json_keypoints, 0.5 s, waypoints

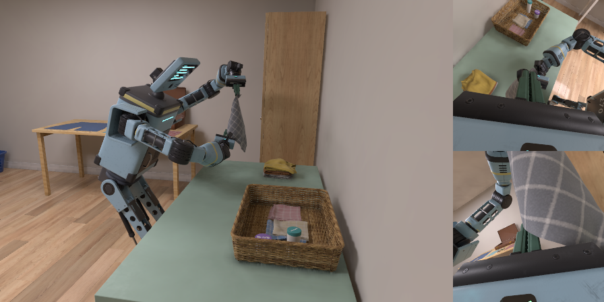R 477 93 256, -5 92 38, 96 14 -22, 2. L 532 102 474, 23 -71 -67, -95 -32 1, 2. Base. Camera 824 -1709 622, -18 95 -25, 98 19 1
{"right": {"points": [483.1, -17.4, 210.3, 466.7, 91.6, 258.8, 487.7, 94.8, 254.0]}, "left": {"points": [504.1, 187.0, 553.9, 521.3, 98.8, 473.6, 542.2, 105.8, 473.4]}, "base": [0.0, 0.0, 0.000]}

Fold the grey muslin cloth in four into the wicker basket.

{"right": {"points": [439.3, -45.0, 231.6, 445.4, 72.1, 259.4, 464.9, 70.3, 255.5]}, "left": {"points": [502.9, 178.7, 552.6, 521.6, 99.8, 463.5, 541.0, 107.0, 463.6]}, "base": [0.0, -0.1, 0.000]}
